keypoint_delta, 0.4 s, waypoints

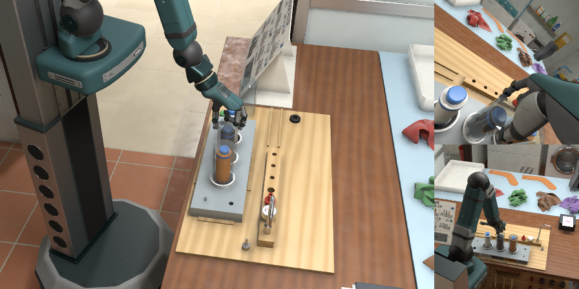R 55 918 1121, 0 100 0, 91 0 -41, 29, tips 2 17 125, 29 77 126, 6 44 70. Base. Camera 1096, 2 66 75, 100 -3 0

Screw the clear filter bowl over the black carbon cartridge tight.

R500500500509500495489500504t520517496i487484497m500500500 B500500500
